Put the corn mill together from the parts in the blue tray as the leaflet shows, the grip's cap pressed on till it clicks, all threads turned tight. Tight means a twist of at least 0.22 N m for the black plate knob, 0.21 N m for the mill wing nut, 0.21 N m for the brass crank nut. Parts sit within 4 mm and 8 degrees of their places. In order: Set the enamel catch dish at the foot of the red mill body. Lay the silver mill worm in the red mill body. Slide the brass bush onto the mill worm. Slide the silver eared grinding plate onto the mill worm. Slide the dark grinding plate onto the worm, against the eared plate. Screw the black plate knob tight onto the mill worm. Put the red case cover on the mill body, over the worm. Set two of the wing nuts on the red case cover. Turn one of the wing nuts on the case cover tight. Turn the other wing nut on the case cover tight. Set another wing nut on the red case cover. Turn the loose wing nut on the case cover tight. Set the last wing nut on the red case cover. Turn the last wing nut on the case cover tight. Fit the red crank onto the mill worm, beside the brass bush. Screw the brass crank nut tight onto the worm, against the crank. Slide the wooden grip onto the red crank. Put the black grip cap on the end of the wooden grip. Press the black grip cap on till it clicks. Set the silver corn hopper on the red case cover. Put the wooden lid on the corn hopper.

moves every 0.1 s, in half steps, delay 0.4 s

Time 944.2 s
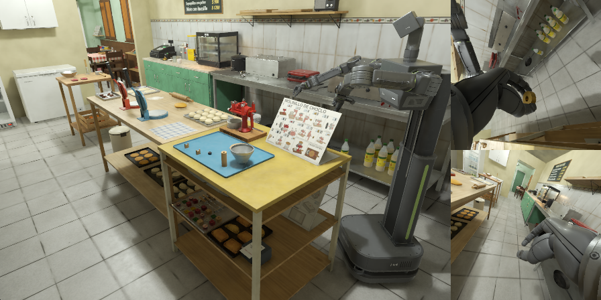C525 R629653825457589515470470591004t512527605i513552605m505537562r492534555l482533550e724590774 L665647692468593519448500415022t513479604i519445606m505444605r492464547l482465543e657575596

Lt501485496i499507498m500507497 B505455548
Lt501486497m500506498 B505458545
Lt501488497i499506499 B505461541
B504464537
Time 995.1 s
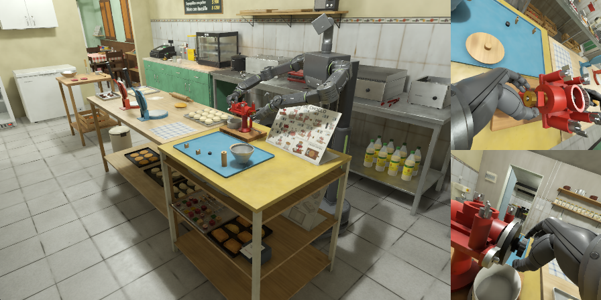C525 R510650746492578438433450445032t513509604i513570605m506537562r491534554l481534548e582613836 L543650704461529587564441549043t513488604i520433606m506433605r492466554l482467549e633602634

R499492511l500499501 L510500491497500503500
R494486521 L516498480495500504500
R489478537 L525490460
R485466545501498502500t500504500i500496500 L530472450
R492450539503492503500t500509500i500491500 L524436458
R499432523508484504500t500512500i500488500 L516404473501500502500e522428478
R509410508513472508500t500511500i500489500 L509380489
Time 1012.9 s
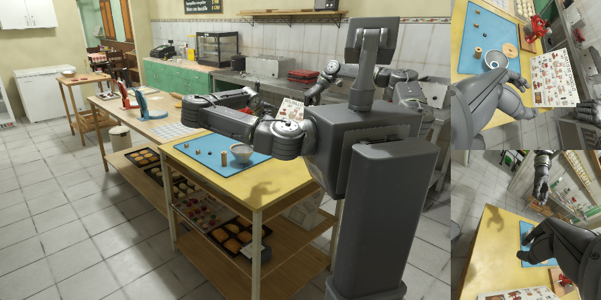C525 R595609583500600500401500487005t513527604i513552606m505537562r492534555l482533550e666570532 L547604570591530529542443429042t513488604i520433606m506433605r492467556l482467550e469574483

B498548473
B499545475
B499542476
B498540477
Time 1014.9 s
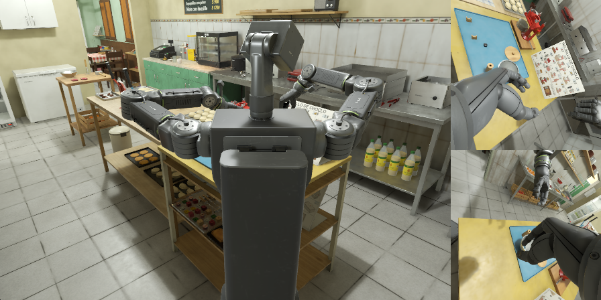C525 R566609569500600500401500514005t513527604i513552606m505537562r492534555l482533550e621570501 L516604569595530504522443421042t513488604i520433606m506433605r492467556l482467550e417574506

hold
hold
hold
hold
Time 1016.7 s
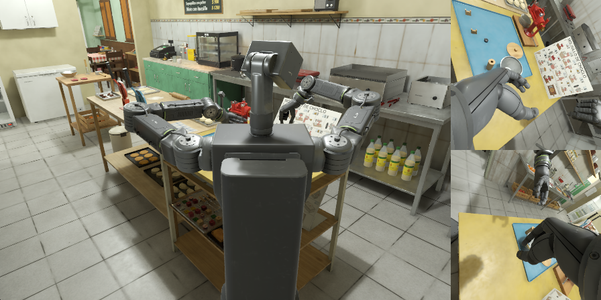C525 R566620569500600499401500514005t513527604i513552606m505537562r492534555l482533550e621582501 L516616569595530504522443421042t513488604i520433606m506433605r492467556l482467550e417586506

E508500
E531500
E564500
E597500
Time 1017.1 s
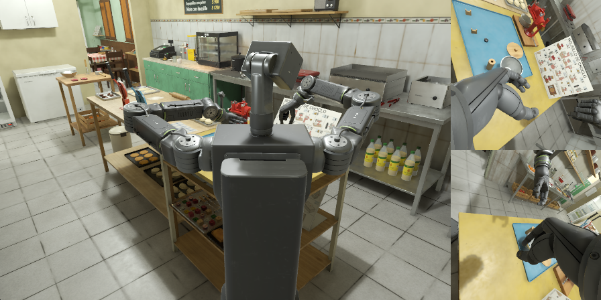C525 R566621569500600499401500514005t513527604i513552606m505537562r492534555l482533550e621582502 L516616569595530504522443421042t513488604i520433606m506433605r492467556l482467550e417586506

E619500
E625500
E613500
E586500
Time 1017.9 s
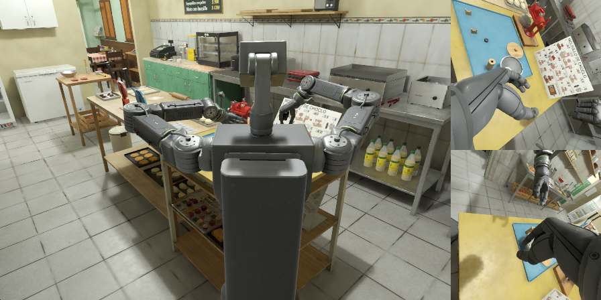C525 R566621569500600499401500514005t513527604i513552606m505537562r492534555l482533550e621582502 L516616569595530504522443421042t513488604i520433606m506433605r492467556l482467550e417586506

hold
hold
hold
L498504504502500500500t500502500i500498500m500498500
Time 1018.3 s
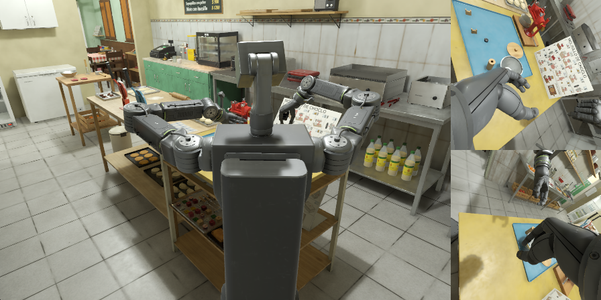C525 R566621569500600499401500514005t513527604i513552606m505537562r492534555l482533550e621582502 L516616569595530504522443421042t513488604i520433606m506433605r492467556l482467550e417586506

L493510513504498500500
L485522531510496501500
L478534548514494501500
L470546566518492500500
L463556581522492500500
L458564589526490500500e515540517
L456568590528490502500
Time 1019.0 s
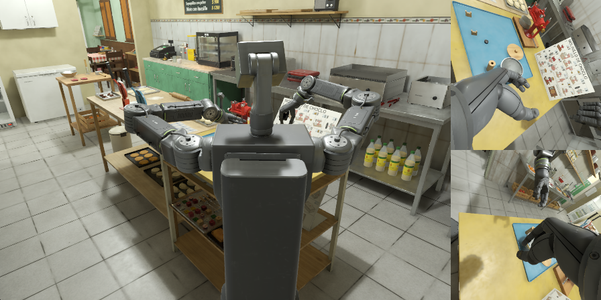C525 R566621569500600499401500514005t513527604i513552606m505537562r492534555l482533550e621582502 L515618571595530506522445420046t513490604i520431606m506431605r492467556l482467550e417588506

L452572588528488502500
R500500496 L449576580530486503500
L442584565534486501500
L436592549536484501500
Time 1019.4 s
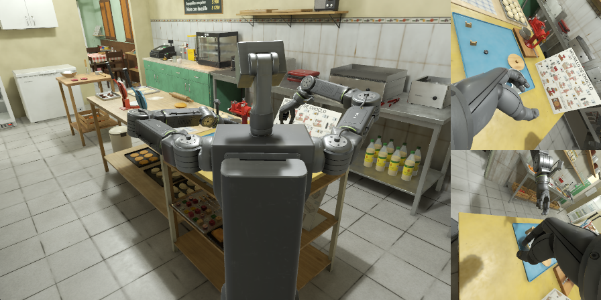C525 R566621569500600500401500514005t513527604i513552606m505537562r492534555l482533550e621582502 L510626584595529513526455415046t513490604i520431606m506431605r492467556l482467550e419593508

L429598528538484501500
L425600513538482501500
L426592502536484501500
L432582496532484501500
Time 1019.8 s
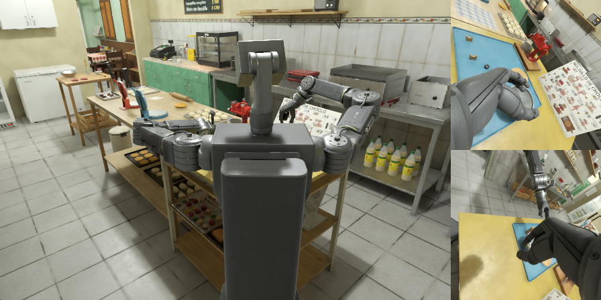C525 R566621569500600500401500514005t513527604i513552606m505537562r492534555l482533550e621581501 L501641600593527525532472410046t513490604i520431606m506431605r492467556l482467550e421611509

L448562495524488500500
L464544495516490499500
L480524496
hold
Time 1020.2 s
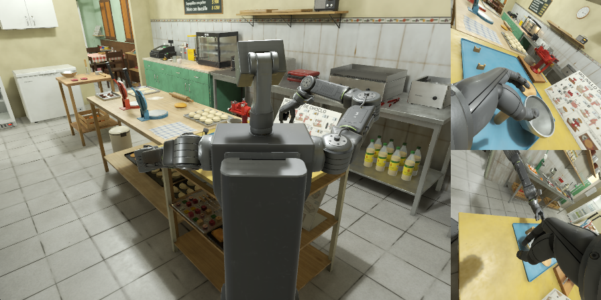C525 R566621569500600499401500514005t513527604i513552606m505537562r492534555l482533550e621581501 L491654603591522536539489408046t513490604i520431606m506431605r492467556l482467550e423630502

L498502498
hold
hold
hold
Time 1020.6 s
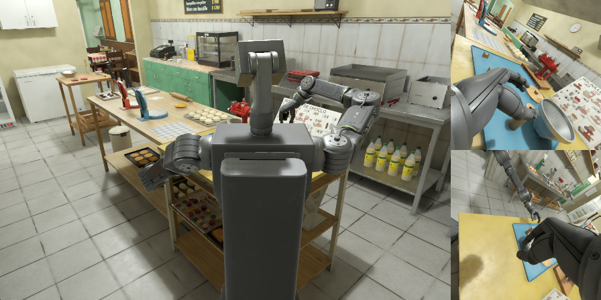C525 R566621569500600499401500514005t513527604i513552606m505537562r492534555l482533550e621581502 L483663603589518543544499410046t513490604i520431606m506431605r492467556l482467550e427643495

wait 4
L506502501
L512510503
L521524508
L529536511
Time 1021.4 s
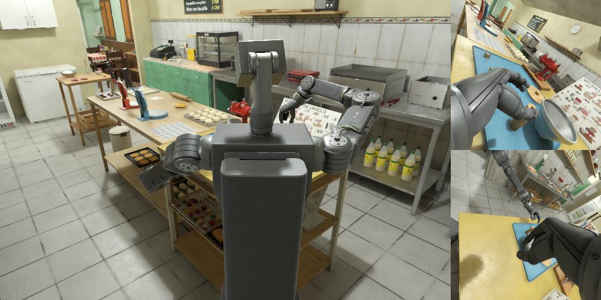C525 R566621569500600499401500514005t513527604i513552606m505537562r492534555l482533550e621581501 L483663603588518543544500410046t513490604i520431606m506431605r492467556l482467550e427644495

L533540513502500500500
L533540513
L527532508
L520524506
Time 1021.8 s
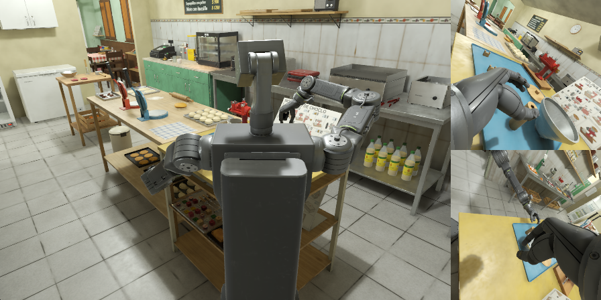C525 R566621569500600499401500514005t513527604i513552606m505537562r492534555l482533550e621581501 L485666604588517543544500410046t513490604i520431606m506431605r492467556l482467550e429646495

L514518503
L510514503
L508508501
hold
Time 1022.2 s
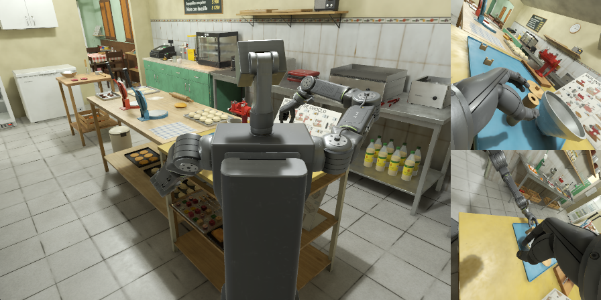C525 R566621569500600499401500514005t513527604i513552606m505537562r492534555l482533550e621581502 L490672606588517543544500410046t513490604i520431606m506431605r492467556l482467550e437649498

hold
Lt500497500i500503500m500503500
L500498498t500495500i500505500m500505500
Lt500495500
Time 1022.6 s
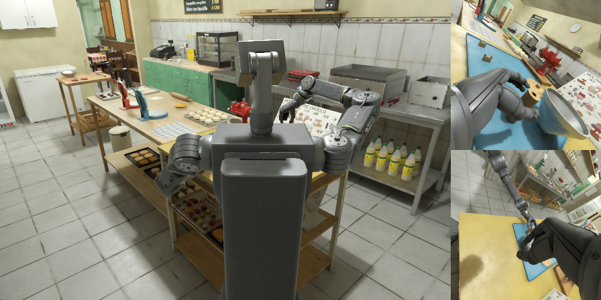C525 R566621569500600499401500514005t513527604i513552606m505537562r492534555l482533550e621581501 L492675607588517544544501410046t513490604i520431606m506431605r492467556l482467550e441651498

Lt500495500i500505500m500505500
Lt500496500i500506500m500505500
Lt500496500i500506500m500505500
Lt500496500i500506500m500505500
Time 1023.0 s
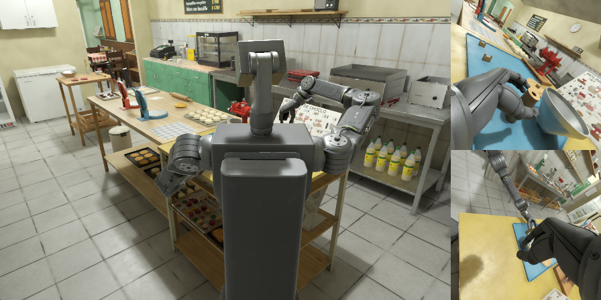C525 R566621569500600499401500514005t513527604i513552606m505537562r492534555l482533550e621581501 L492675607588517544544500410038t513486604i520435606m506435605r492467556l482467550e441651499

Lt500496500i500506500m500505500
Lt500499500i499506500m500505500
Lt500495499i499503499m500502499
Lt501486497i499505498m499504498r500500498l500500498
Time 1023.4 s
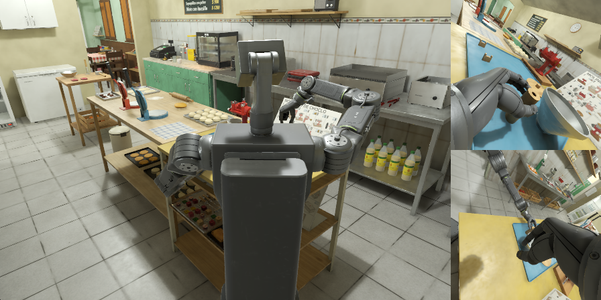C525 R566621569500600499401500514005t513527604i513552606m505537562r492534555l482533550e621581501 L492675607588517544544500410029t513482604i520441606m506441605r492467556l482467550e441651499

Lt502477493i499508497m499507497l501500498
Lt502477493i499510497m499509497r500500497
Lt502477493i498512497m500510497l501500498
Lm500511496r500500498
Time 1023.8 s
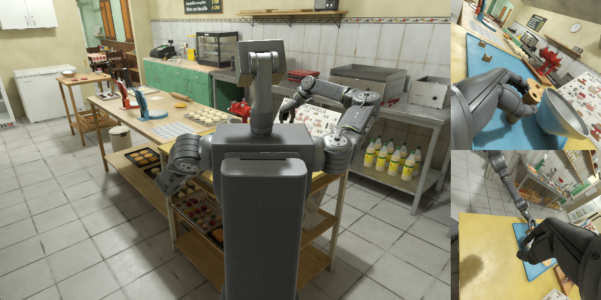C525 R566621569500600499401500514005t513527604i513552606m505537562r492534555l482533550e621581501 L492675607588517544544500410025t513482605i520445606m506443605r492467556l482467550e441651499

Li498512496r500500498l500500498
Lr500500498l500500498
L500490498
L500482496r500500498l500500498
L500470498
L498460498
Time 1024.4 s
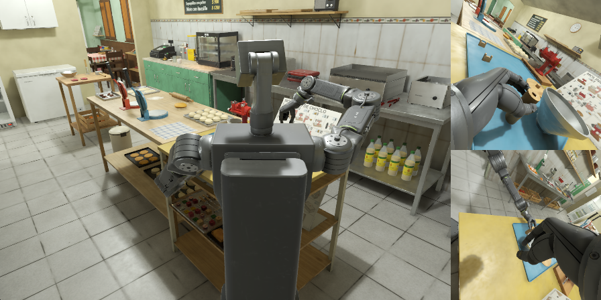C525 R566621569500600499401500514005t513527604i513552606m505537562r492534555l482533550e621581501 L492675607588517544544500410023t513480604i520445605m505444605r492467551l483467546e441651499

L498446498t501477493i499511497m499509497r500499499l500499499
L500440496
L500446496
L500458496
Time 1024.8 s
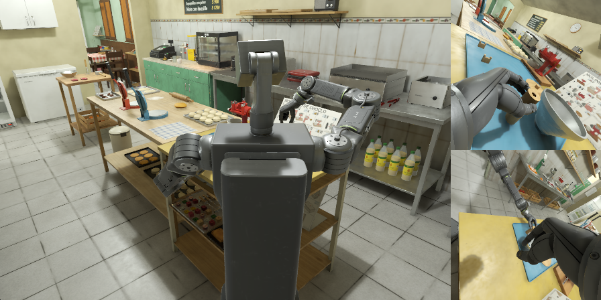C525 R566621569500600499401500514005t513527604i513552606m505537562r492534555l482533550e621581501 L492673607588517544544500410023t513480604i519445605m505444605r492467549l482467544e440650499

Lm500510496r500499499l500499499
L500488498
hold
hold
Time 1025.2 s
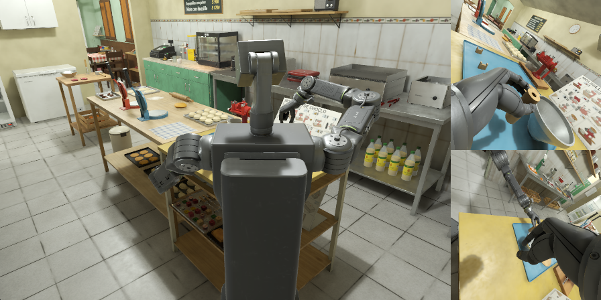C525 R566621569500600499401500514005t513527604i513552606m505537562r492534555l482533550e621581501 L492664607588517544544500410023t512479604i520444605m505444605r492466549l482466544e435646499

Lr499499499
hold
L494496495500500502500
L486492495497498506500
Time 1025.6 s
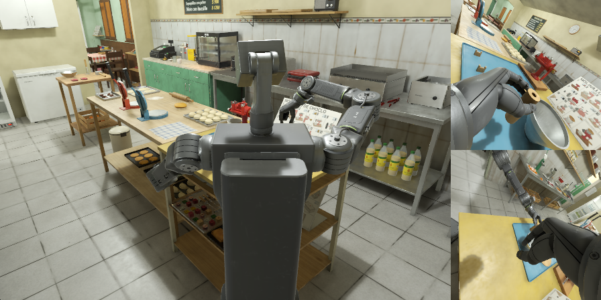C525 R566621569500600499401500514005t513527604i513552606m505537562r492534555l482533550e621581501 L492661607588517544544500410023t512480604i520445605m505444605r492465547l482465543e434645500

L468484493497496512500
L445476491494492520500
L421468487491490529500e424426499
L403460483489488537500e414402498
L389458482486486541500e416388495
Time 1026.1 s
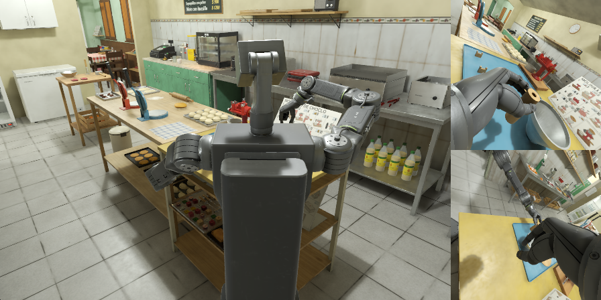C525 R566621569500600499401500514005t513527604i513552606m505537562r492534555l482533550e621581501 L490660607587520544545501411023t512480604i520445605m505444605r491464547l482465543e431643499

L383456482486484543500e427388488
L381456482486484545500e437396480
L381456482486484545500e450406480
L383456482486484545500
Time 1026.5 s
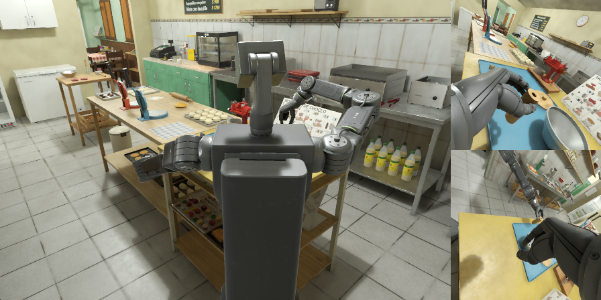C525 R566621569500600499401500514005t513527604i513552606m505537562r492534555l482533550e621582501 L478656606580536548550505413023t512480604i520445605m505444605r491464547l482465543e422634499

L385454482486484545500
L391456482486484543500
L401460483487486539500
L419468487489488531500
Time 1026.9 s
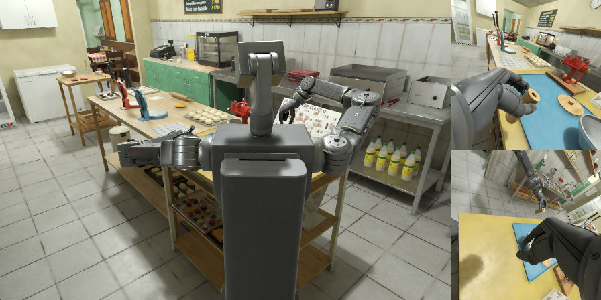C525 R566621569500600499401500514005t513527604i513552606m505537562r492534555l482533550e621582501 L457649603564558551556511418023t512480604i520445605m505444605r491464547l482465543e410617496

L443476491492492523500
L466486493495494516500
L482492496t503477493
hold
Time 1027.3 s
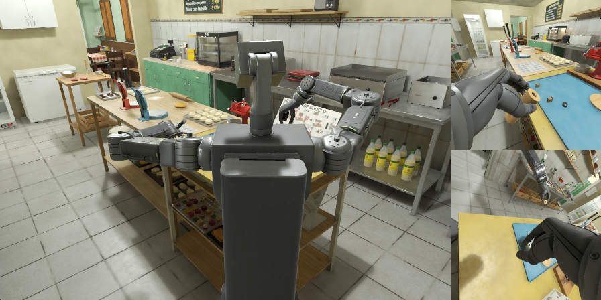C525 R566621569500600499401500514005t513527604i513552606m505537562r492534555l482533550e621582502 L439643601543574551559519422023t512480604i520445605m505444605r491464547l482465543e405607491

hold
L502496496
hold
hold
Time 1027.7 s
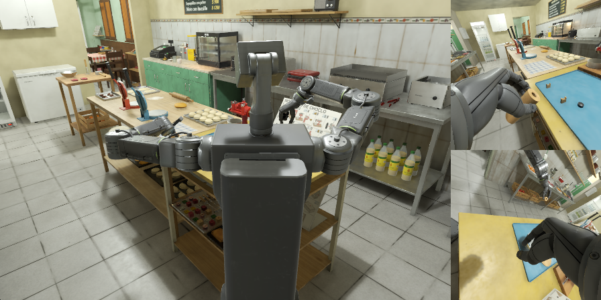C525 R566621569500600499401500514005t513527604i513552606m505537562r492534555l482533550e621582502 L432641600535579550560522423023t512480604i520445605m505444605r491464547l482465543e404605489

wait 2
B500501498
B499504494
B499509487
B498515480
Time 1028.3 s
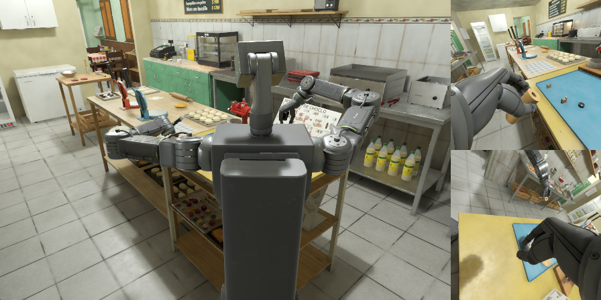C525 R566621569500600499401500514005t513527604i513552606m505537562r492534555l482533550e621582501 L432641600535579550560522423023t513480604i520445605m505444605r491464547l482465543e404605489

B497520473
B497524466
B497529459
B496533453
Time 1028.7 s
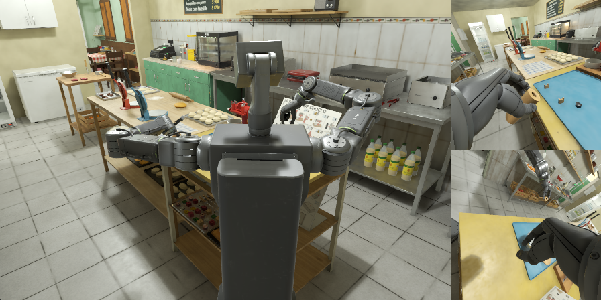C525 R568621567500600499402500518005t513527604i513552606m505537562r492534555l482533550e620582498 L435641603537579549557522421023t513480604i520445605m505444605r491464547l482465543e402605494

B495537448
B495541442
B496545437
L498500498 B496548433
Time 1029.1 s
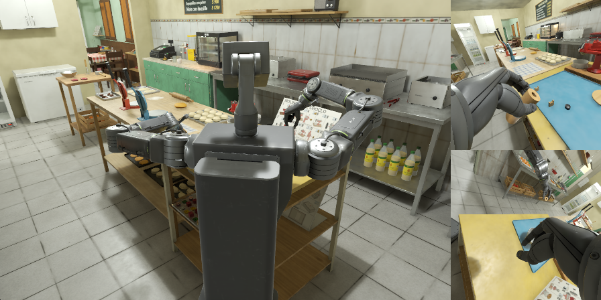C525 R571621560500600499404500529005t513527604i513552606m505537562r492534555l482533550e615582485 L444641612542579544547522415023t513480604i520445605m505444605r491464547l482465543e398605507

B495551429
B495553425
B495555422
B495557420
